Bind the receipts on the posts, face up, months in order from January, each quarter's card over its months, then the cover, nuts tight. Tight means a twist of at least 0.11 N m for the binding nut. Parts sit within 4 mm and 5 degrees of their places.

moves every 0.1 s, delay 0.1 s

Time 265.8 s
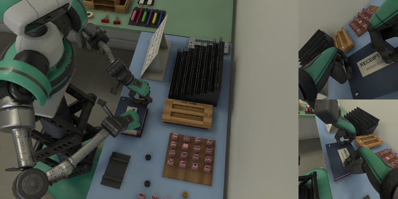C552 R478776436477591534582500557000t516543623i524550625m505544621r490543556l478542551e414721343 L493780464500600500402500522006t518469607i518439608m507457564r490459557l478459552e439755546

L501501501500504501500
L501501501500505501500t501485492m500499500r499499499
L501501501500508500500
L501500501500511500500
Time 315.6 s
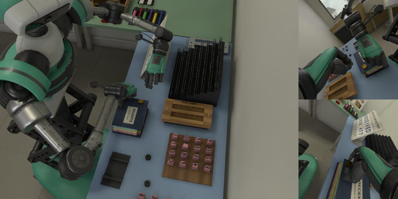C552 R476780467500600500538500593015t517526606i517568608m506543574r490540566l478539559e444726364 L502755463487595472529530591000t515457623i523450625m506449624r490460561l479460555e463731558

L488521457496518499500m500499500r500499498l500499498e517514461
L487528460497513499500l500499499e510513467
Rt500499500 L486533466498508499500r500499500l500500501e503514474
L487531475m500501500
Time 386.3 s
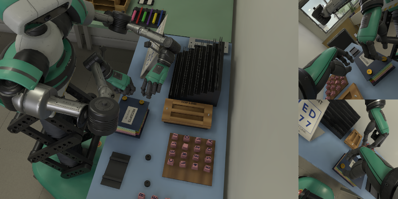C552 R474760468500600501600500492040t514520625i524574626m507574625r490540566l478539560e467694388 L504750460483594470548535581022t509472625i531435625m503435625r490458563l478460557e469730549

R473454498499496500500 L515472525t502508500i497492500m501493500r500500502l500500502e506483509
R475457498499496500500 L510481517t503502500i497498500m502497500
R480466498e500479502 L505490508t503500500m502500500r500501501
R486478499499498501500e500478502 Lt502499500i498500500r500501501l500501501
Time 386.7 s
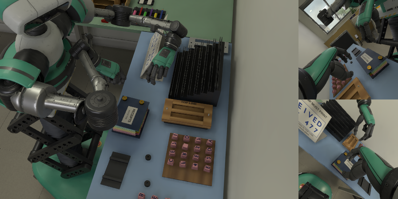C552 R464743467500600500600500497045t514517625i524577625m507577626r490540566l478539560e467686388 L509741468482594470548535581037t512480625i528427625m504427625r490458565l478460558e471725551

R493490500e499484503 Lt502499500i498501500
R498497500e499493502 Li498501500m501500500r500501501l501501501
R500500500500500500500e500499499
Lt501499500i499500500
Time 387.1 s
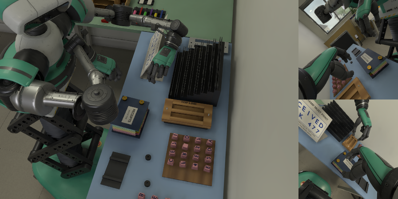C552 R462740467500600500600500498045t514517625i524577625m507577626r490540566l478539560e467682389 L509741468482594470548535581036t513479625i525428625m506428625r490460566l479461560e471725551

hold
Li499500500m500501500
Lt501499500
hold
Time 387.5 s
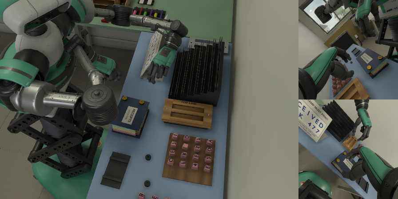C552 R462740467500600500600500498045t514517625i524577625m507577626r490540566l478539560e467682389 L509741468482594470548535581035t514478625i524428625m506428625r490460566l479461560e471725551

hold
hold
hold
hold
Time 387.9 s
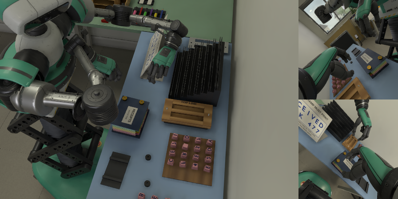C552 R462740467500600500600500498045t514517625i524577625m507577626r490540566l478539560e467682389 L509741468482594470548535581034t514478625i524428625m506429625r490460566l479461560e471725551

done
